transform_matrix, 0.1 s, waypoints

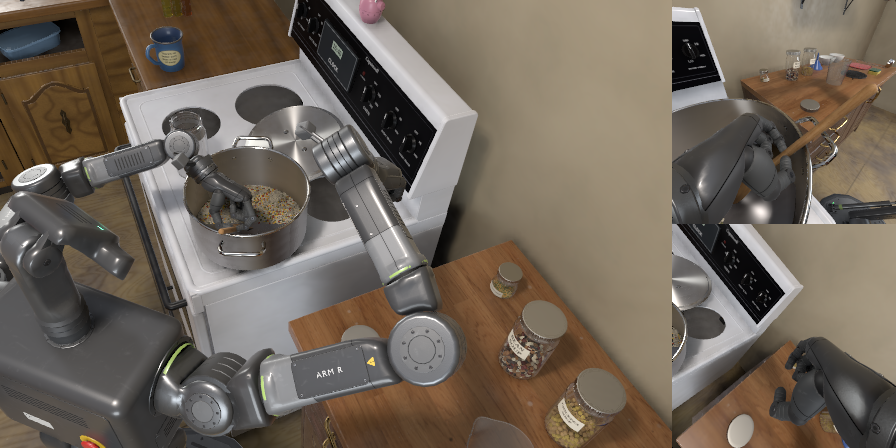R 425 -329 340, 0 0 -100, 91 -42 0, 17, tips 17 24 107, 17 70 108, 6 44 74, -10 40 66, -22 39 60. L 423 -41 127, -55 -30 -78, -38 92 -9, 0, tips 18 -35 106, 20 -55 108, 6 -45 63, -10 -43 56, -22 -42 50. Camera -290 -473 1112, 63 18 -76, 34 -94 6
right matrix: 0.423 0.906 0.002 0.425 0.906 -0.423 -0.003 -0.329 -0.002 0.003 -1.000 0.340; gripper: 0.017; thumb: 0.017 0.024 0.107; index: 0.017 0.070 0.108; middle: 0.006 0.044 0.074; ring: -0.010 0.040 0.066; little: -0.022 0.039 0.060
left matrix: -0.744 -0.376 -0.552 0.423 -0.245 0.923 -0.297 -0.041 0.621 -0.086 -0.779 0.127; gripper: 0.000; thumb: 0.018 -0.035 0.106; index: 0.020 -0.055 0.108; middle: 0.006 -0.045 0.063; ring: -0.010 -0.043 0.056; little: -0.022 -0.042 0.050

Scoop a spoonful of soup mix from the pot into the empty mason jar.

right matrix: 0.425 0.905 -0.002 0.424 0.905 -0.425 0.000 -0.328 -0.001 -0.001 -1.000 0.341; thumb: 0.017 0.023 0.107; little: -0.021 0.039 0.060
left matrix: -0.767 -0.370 -0.525 0.428 -0.248 0.925 -0.289 -0.040 0.592 -0.091 -0.800 0.120; thumb: 0.020 -0.043 0.102; index: 0.021 -0.047 0.104; ring: -0.011 -0.042 0.056
